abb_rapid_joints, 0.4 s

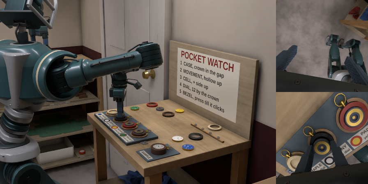R joints 109 45 -117 123 -86 72 -58, 368 -164 47, 0 0 -100, -74 -67 0, 38. L joints 13 116 23 125 -48 102 -138, 264 322 289, 0 0 -100, 0 -100 0, 110. Torso joints 367. Base. Camera -551 -1231 564, 67 69 -29, 72 -70 -1
T_ROB_R: MoveAbsJ [108.8,44.6,-117.1,123.1,-85.7,71.5,-57.5], vmax, fine, tool0;
T_ROB_R: g_MoveTo 38.4;
T_ROB_L: MoveAbsJ [12.6,115.5,22.7,125.0,-48.0,101.7,-138.1], vmax, fine, tool0;
T_ROB_L: g_MoveTo 110.0;
Set_torso [366.9];
Set_base [0.0,0.0,0.0];

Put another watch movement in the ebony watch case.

T_ROB_R: MoveAbsJ [107.6,44.3,-117.6,122.7,-87.1,70.7,-57.2], vmax, fine, tool0;
T_ROB_R: g_MoveTo 28.4;
T_ROB_L: MoveAbsJ [12.6,115.5,22.7,124.9,-48.0,101.7,-138.2], vmax, fine, tool0;
